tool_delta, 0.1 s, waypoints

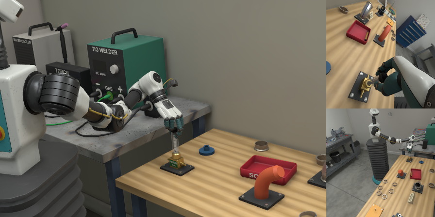R -13 762 1814, 1 100 -1, 63 -1 -78, 17, tips 16 30 124, 24 59 125, 6 63 126, -10 43 56, -22 42 51. Base. Camera 916, -3 34 94, 100 8 0

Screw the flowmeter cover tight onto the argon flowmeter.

R500499500501500496486t500499500i500501500m500501500r500499500l501500500 B500500500
